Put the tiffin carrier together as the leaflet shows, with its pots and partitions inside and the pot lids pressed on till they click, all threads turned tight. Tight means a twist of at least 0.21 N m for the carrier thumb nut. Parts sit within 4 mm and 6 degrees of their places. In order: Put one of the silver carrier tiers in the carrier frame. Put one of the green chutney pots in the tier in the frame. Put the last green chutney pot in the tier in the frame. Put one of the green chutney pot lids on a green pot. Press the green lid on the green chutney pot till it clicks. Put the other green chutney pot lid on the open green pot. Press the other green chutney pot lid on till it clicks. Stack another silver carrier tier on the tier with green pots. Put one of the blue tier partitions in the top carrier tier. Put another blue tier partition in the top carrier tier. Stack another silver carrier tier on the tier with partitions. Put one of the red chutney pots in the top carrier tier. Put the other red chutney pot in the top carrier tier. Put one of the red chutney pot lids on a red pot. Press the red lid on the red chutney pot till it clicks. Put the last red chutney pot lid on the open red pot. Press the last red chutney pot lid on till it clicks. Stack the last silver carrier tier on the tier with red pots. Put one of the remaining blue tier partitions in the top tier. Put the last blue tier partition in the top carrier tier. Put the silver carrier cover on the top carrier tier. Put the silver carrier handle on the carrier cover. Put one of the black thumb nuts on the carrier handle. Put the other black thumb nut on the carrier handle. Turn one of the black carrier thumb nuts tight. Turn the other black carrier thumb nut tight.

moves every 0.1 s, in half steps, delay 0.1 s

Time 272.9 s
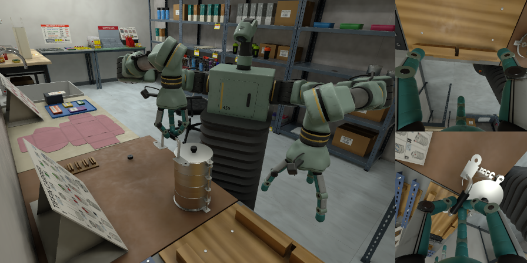C526 R483581415500600500575500566011t500482646i507508644m492508643e440543467 L567597366500600500403500525142t500581647i570460646m430459646e623541410

hold
hold
R502498502
R502498502
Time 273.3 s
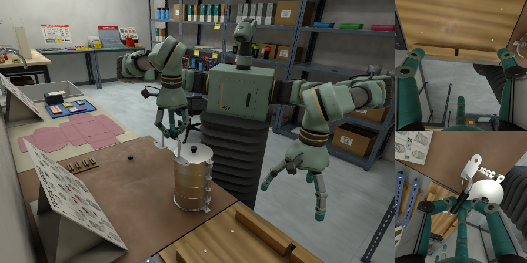C526 R482581415500600500575500566011t500482646i507508644m492508643e440543467 L567596366500600500403500525142t500581647i570460646m430459646e623541410

hold
R499500504
hold
hold
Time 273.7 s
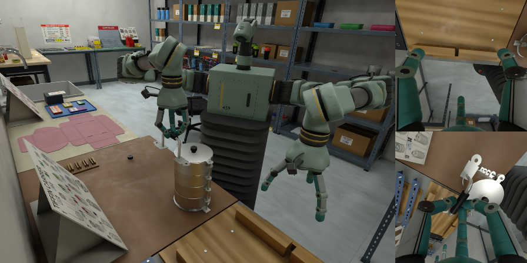C526 R483581415500600500575500566011t500482646i507508644m492508643e440543467 L567597366500600500403500525142t500581647i570460646m430459646e623541410

hold
hold
R524496525502498498500
R547498545505498497500
R564500560505498495500
